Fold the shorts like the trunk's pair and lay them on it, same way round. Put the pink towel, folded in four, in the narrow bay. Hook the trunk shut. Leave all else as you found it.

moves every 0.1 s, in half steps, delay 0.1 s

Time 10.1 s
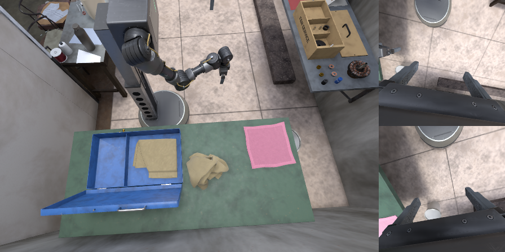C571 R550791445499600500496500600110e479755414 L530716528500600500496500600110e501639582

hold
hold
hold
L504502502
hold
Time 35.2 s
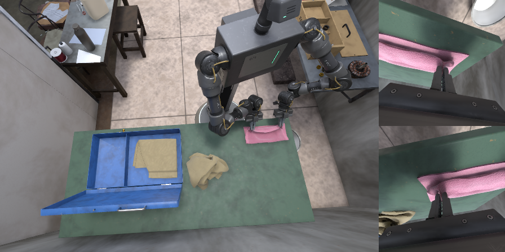C571 R603824355507579439599500512004e539766342 L652823361507579439599500512004e709743401

R499520536477502497500 L505522534473500495500e469572585
R499520536477502497500 L502522535473500495500e473562587
R497520532479502498500 L500520531475502496500e477548578
R499512520487502500500 L499512520e485528551
L500504509e493510521
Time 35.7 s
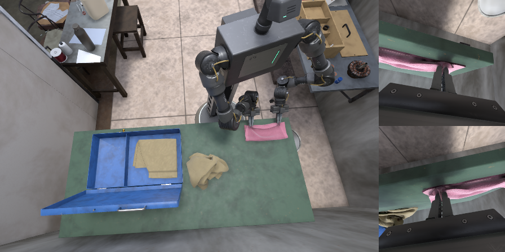C571 R602829364508564424599500510004e553765349 L652829369508564424599500511004e702759420

R499502502500500500500
L500500500500500500500
hold
hold
R500502500502500501540 L500500500500500500540
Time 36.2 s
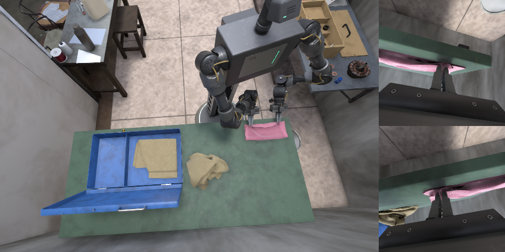C571 R602829365508562422599500510004e555765351 L653829370508562422599500510004e701760423

hold
hold
hold
hold
hold
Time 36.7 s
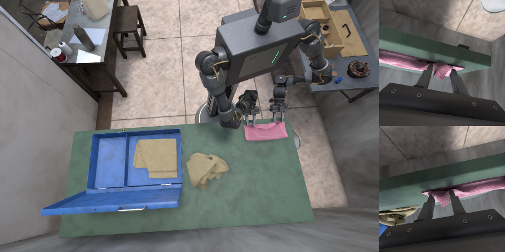C571 R603829365508562422599500510043e554766351 L653829370508562422599500510044e701760423

hold
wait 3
R497486514504500500500 L499486515504500500500e509496518
R496472525511500501500 L498472526513500500500e518490534
R493464519521500502500 L500462518521500502500e530478529
R490464502530500502500 L500460500529500504500e537466508
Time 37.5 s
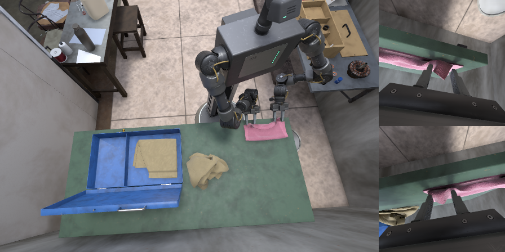C571 R602827367508565424599500510044e554766350 L652827373508565425599500510044e703759426

R489464487535500502500 L500458487534500504500e541456490
R489466483534500504500 L498458483534500504500e548446473
R489470486529500504500 L496460487531502505500e554424452
R491474491524500501500 L501470494521500502500e552418444
R495476493520500501500 L507482499513500500500e537430451
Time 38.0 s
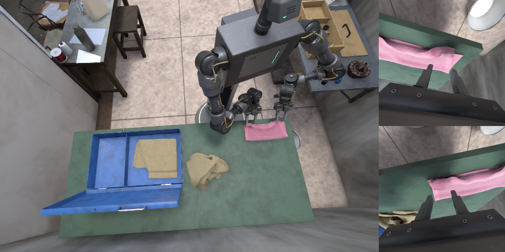C571 R599818366505583445599501510044e538768345 L652817371505583445600501510044e713748423

R496484495513500500500 L504494505
hold
L497502505502500501500
L499500502
hold
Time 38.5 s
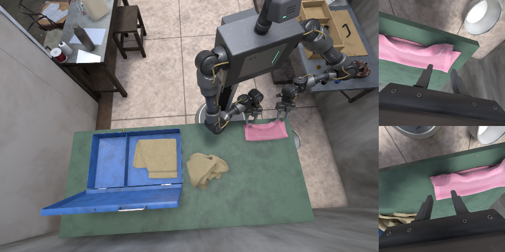C571 R598815365505589454599500510044e532771347 L653814371505586450599500510044e718738417

hold
hold
R500496500 L499496502
R500484500e502482501 L500484500e497488501
R500466500e500464500 L500466500e497470501
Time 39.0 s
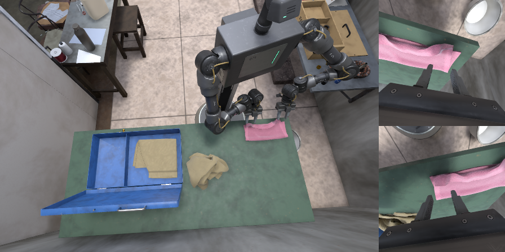C571 R599815365505588454599500510044e532770347 L653814371505586450599500510044e718738416

R500450500e500452500 L500450500e500456500
R499444502e503454499 L499444502e502452501
R500450500e503456499 L500450500e500454500
R500456500e500456500 L501456498e500458500
R500462500e499456502 L501462498e498460499
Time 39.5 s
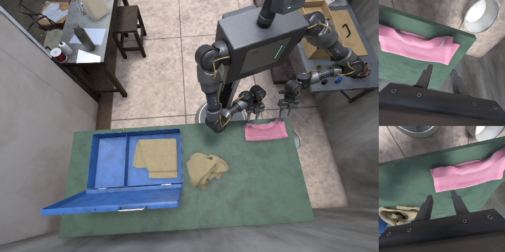C571 R599803365505588454599500510044e533760346 L653803371505586450599500510044e718728416

R498474499e496462503 L500474500e496466498
hold
hold
hold
hold
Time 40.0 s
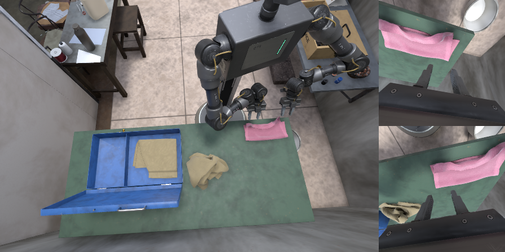C571 R598798365505588454599500510044e532753347 L653798371505586450599500510044e718721416

hold
R502506501503488504520 L496506500504514497511
R502512501505474507500 L495512502508528493500e512462468
R501518498507468508500 L498516504509534491500e510466472
R503518499507466508500 L501518507512534490500e505474473
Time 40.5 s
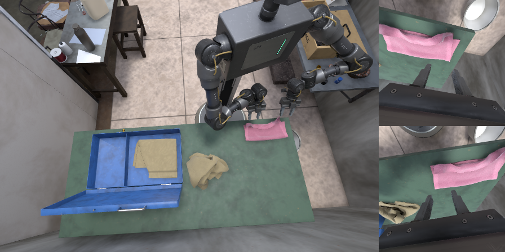C571 R599799365506589456598502518053e530754348 L652799371502587451600498501055e719718413

R502518501507466508500 L500520509512534490500e501476464
R502516501509468509500 L499518506511534492500
R502516501509468509500 L498520508511536492500
R502516501507468508500 L499518506511536492500e495490479
R502518501507466508500 L499518506512534490500e495498484
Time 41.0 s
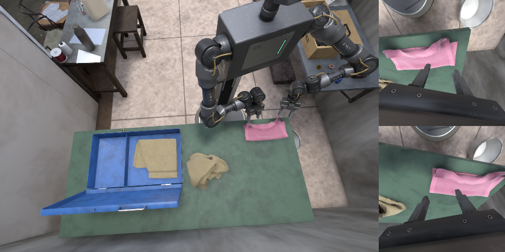C571 R599804365511593465589507545064e522758354 L652803372496591459595492471055e719712406

R502518501507466508500 L500516504512534490500
R502518501507468508500 L498516504511534492500
R502516501507468508500 L498518504509534491500
R502516501507468508500 L499518506509534491500
R500516500506468510500 L499518506511534492500
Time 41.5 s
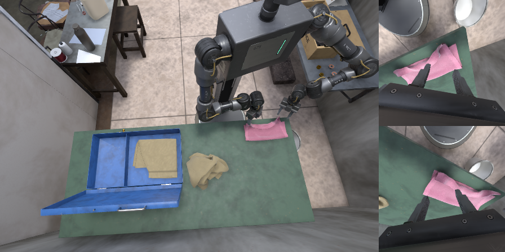C571 R600808365512596475571509569064e517763366 L652808373492595469582489443055e718711401

R500516500506466510500 L500516504511534492500
R500516500507466508500 L500516504511536492500
R500518500507468508500 L500516504509536491500e487506482
R500518500507468508500 L500518504509534491500e484510483
R500516500507468508500 L501518507511534492500
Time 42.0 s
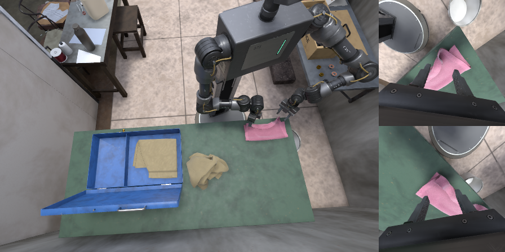C571 R600812365511598484548509587064e517766379 L652812374491598480560489420055e714711394

R499516502507468508500 L502516505512534490500
R499516502506466510500 L500516504510534489500
R498516499506466510500 L501516503509534491500
R498516499507468508500 L503518504511534492500
R500516500509468509500 L502518505511534492500e476508476
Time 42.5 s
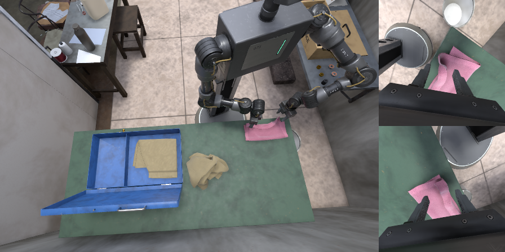C571 R600817365506600493520506598064e522767388 L652816376495599491533493406055e709712388

R501516503509468509500 L502516505509534491500e477516484
R500516500507470508500 L500514504509532491500e479514484
R498510499503480506500 L501510503507522495500
hold
hold
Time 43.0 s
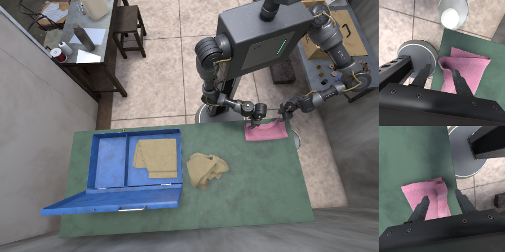C571 R600820365500600500495500600064e527767392 L653820377500600500505500400055e704714383

hold
R500520500 L502520501
R498540499 L502542501
R496552500 L501554503
R497546501 L502548501
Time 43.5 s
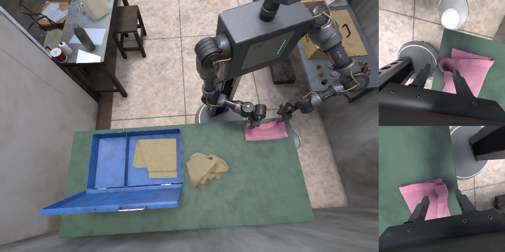C571 R600825365499600500495500600064e527767391 L653826377500600500505500400055e702719384

R497530501 L502532501
hold
R500502500
hold
hold
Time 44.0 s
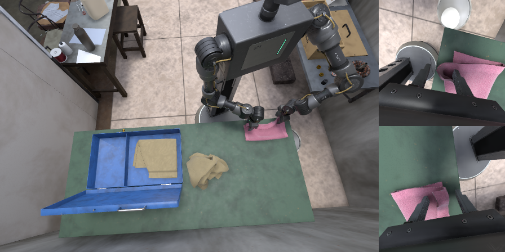C571 R599831365499600500495500600064e527767390 L653831377500600500505500400055e701721385

R500498509500500500460 L499500502500500500460
R498498517500500500460 L499500502500500500460
R498500521500500500460 L500500504500500500460
R500500522500500500460 L500500504
R500500522500500500460 L500500504
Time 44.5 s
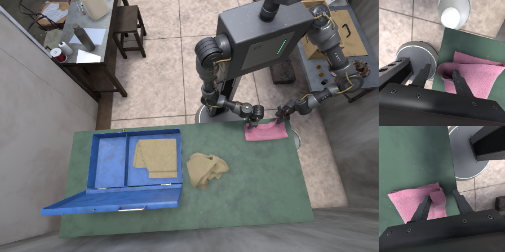C571 R599831368499600500495500600049e526767391 L653831377500600500506500400055e701721386

R498500521500500500466 L498500504500500500460
R500500513
R499500506
hold
hold
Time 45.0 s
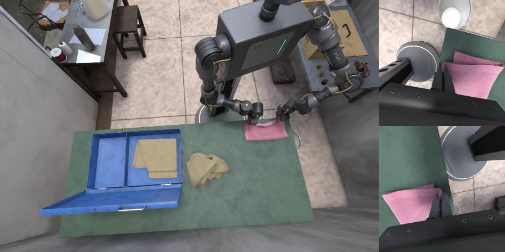C571 R599831372499600500495500600003e525767391 L653831378500600500506500400003e702721386

hold
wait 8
Re504502509
hold
Re511500508
R499494497 L502494496498500499500
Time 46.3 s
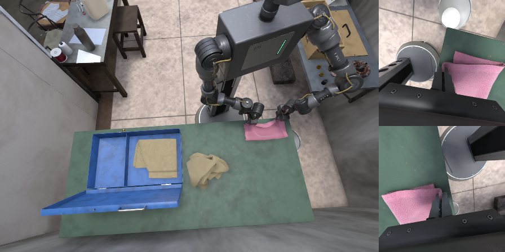C571 R599831372500600500495500600003e525767393 L653831378500600500506500400003e702721386

R500478487496498500500 L505476487496498500500
R499460472491498500500 L508458475491498500500e515470492
R497452467491498500500 L509450469491496500500
R497450467491498500500 L509448469491496500500
R498450470491496500500 L509448469491496500500
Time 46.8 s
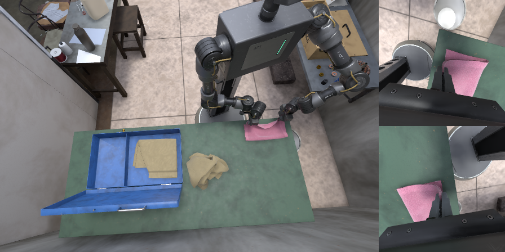C571 R599823367500600495493505600003e524767386 L654823373500600495508495400003e704716385

R497450467489496499500 L511448465489496499500
R499456459491498500500 L513456457489498499500
R497466449493500501500e502490456 L516466447492500498500
R500470444493500501500 L515470440494500499500
R498470443492500498500 L517470441493500501500
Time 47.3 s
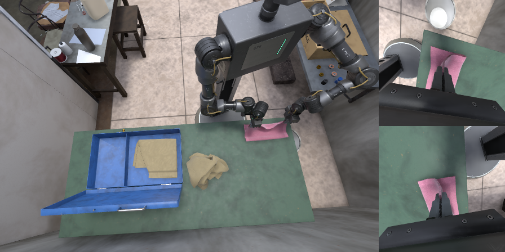C571 R598812356500599488492512599003e523765374 L658812363501599488509488401003e708708384

R498468443492500498500 L517468441491500500500e506470489
R497468444491500500500e504488453 L518468444491500500500e505468487
R499468445491500500500e509482444 L517468441492500498500
R499474450491500500500e507482447 L516474447491500500500
R499496481491500500500e499486463 L508496480485500499500
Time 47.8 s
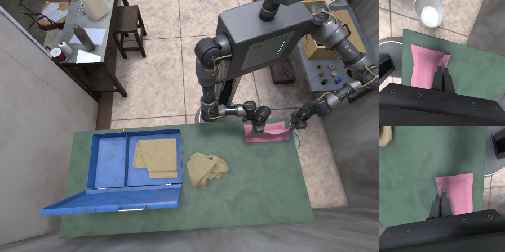C571 R598804342501598481492519598003e524762364 L662804348501598481509481402003e709701380

R498518512487500500500 L504518513478500500500
R499528533484500501500 L500530534474500498500
R499530538484500501500 L500530538474500498500
R499530536485500499500 L500530538476500499500
R499532533486500497500 L500532534476500499500
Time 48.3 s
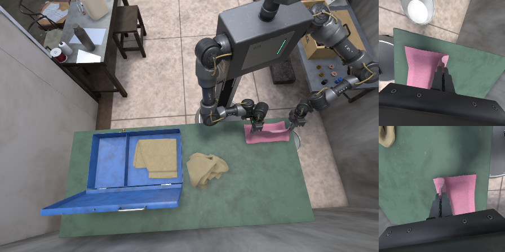C571 R598809346501595470492530595003e523759356 L663809352502593464509464407003e713706389

R498536530483500498500 L499538533476500499500e515554580
R498540530480500499500 L499542533478500500500e505564581
R497544532478500500500 L501544532478500500500e497568580
R499544533476500499500 L501544532479500498500e488568575
R498544530476500499500 L501544532479500498500e479566570
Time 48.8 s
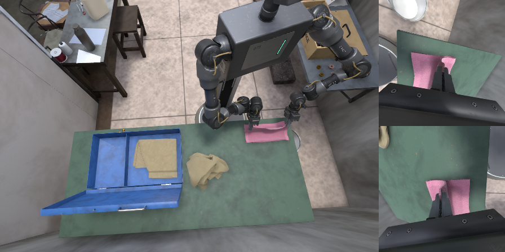C571 R597819354502589454493546588003e528756350 L662819359502585448508448415003e716719407

R498540526479500501500 L500540530480498499500e475560561
R496524516487500500500 L500524518e481538540
L501508507494500499500
L500502500
hold
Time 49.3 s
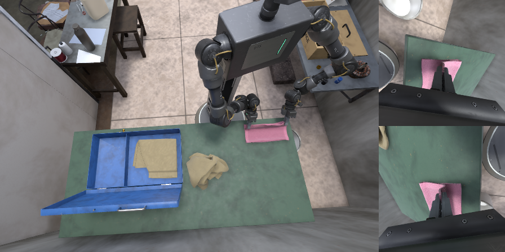C571 R597825358503582443493557582003e539754350 L663825364503580439508439421003e712730419

hold
R500500500
hold
hold
hold
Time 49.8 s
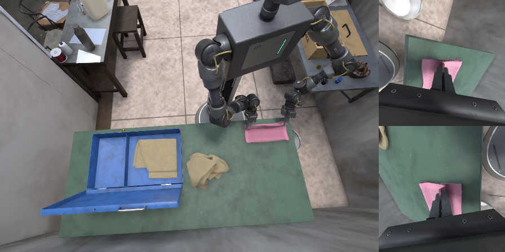C571 R597825358503582443493557582003e538754350 L662825364503580440508440421003e712731419

hold
hold
R499508506 L501506507
R499516511 L502514514
R500520513 L502520517
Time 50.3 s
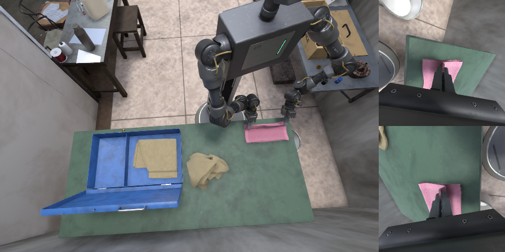C571 R597827359503582443493557582003e538755352 L662827365503580440508440421003e711731420

R499518511 L503518515
R498512508 L502512510
hold
hold
hold
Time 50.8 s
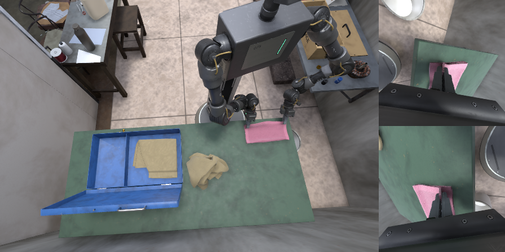C571 R597829361503582443493557582003e538756354 L663829367503580440508440421003e710733421

R498500499500500500513 L501498498498500499513
L500498500500500500500
L500500500
hold
hold
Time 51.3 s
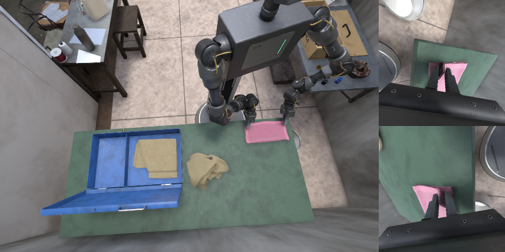C571 R596829361503582443493557582016e538756354 L663829367503580440508440421016e711733421

hold
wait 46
R501498512504500500500 L498498512503500499500
R500496522509500500500 L499496524505500498500
R499494529511500501500 L498494530507500499500
R497490528512500502500 L499492529508500502500
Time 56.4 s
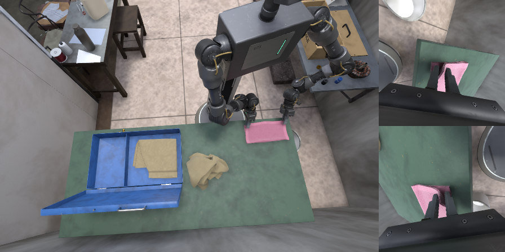C571 R597829363503584446493554584016e537756355 L663829369503581441508441420016e711732422

R494474520517500502500 L499476520515500501500
R493456510522500500500 L495456509523500503500e533450479
R493444501524500501500 L495442502529500501500
R494444495524500501500 L495442497530500502500
R496454482522500500500 L493448483529500501500e512444425
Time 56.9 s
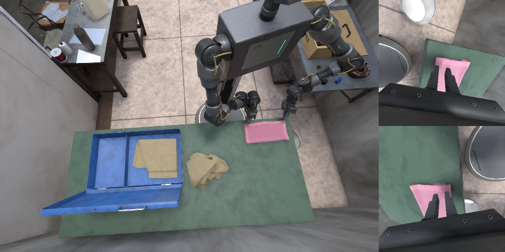C571 R595821367502592460492540591016e530758354 L662821374502589454509454412016e717724420

R497468467522500500500 L494456468527500500500e494452398
R499476454521500502500 L494458454529500501500
R498478447521500502500 L495458450531498500500
R496476446522500500500 L494458447531498500500
R496476451522500500500 L493458449530500500500
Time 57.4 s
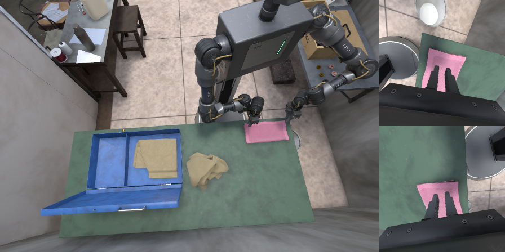C571 R595812359501598479492521597016e521762363 L660810366500597475509475403016e716712398

R497484467515500501500 L496470464523500499500
R501492485 L499486484
L499498497
hold
hold
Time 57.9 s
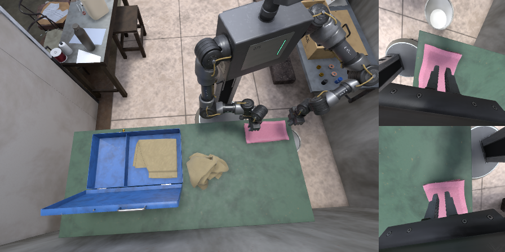C571 R594809352500600490491510599016e521764370 L659804359501600490509490401016e710706385

hold
R500500496498500499500
R505496487495502497500
R508490475489504494500
R514484464483504493500
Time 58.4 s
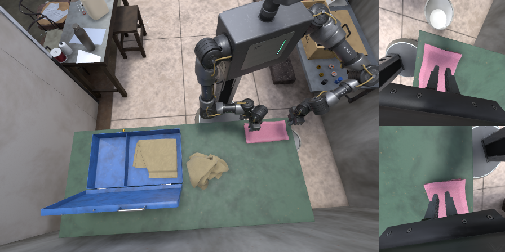C571 R595809351501599489492511599016e521764369 L659804359501600490509490401016e710706384

R518480453480506492500e493488465
R521474446477506488500e490486463
R527468440473506482500e487484455
R531460437471506478500e487478443
R534456434473506475500e486472436
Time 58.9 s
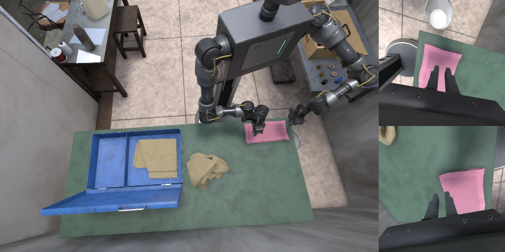C571 R600803339509595471499530595016e520761359 L659804359501600490509490401016e710706384

R538450436473504470500e484466431 L500498500
R539446442475502467500e481462429
R537444450478500464500e478456425
R536446458485498463500e477450427
R530448468492496464500e474442428
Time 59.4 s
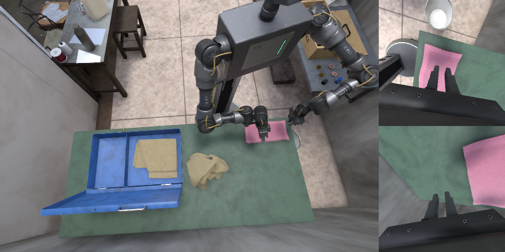C571 R610789323533579448514550585016e515749338 L659804359501600490509490401016e710706384

R523454478499494463500e470436428
R511462488506492467500e469432430
R498470495513490471500e464428434
R482480500521492477500e463422438
R465492507526494484500e462420442
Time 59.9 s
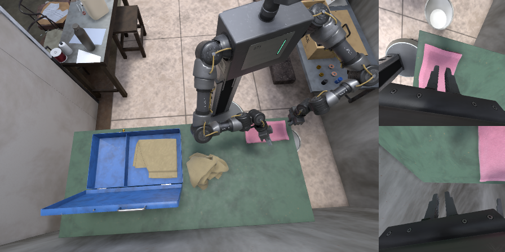C571 R613780318555568451522545587016e509735323 L659804359501600490509490401016e710706385

R447500506533498492500e462414447
R432506505536502501500e461412453
R415508503539508507500e460410459
R400512502540514514500e459412465
R388512498542520519500e460412473
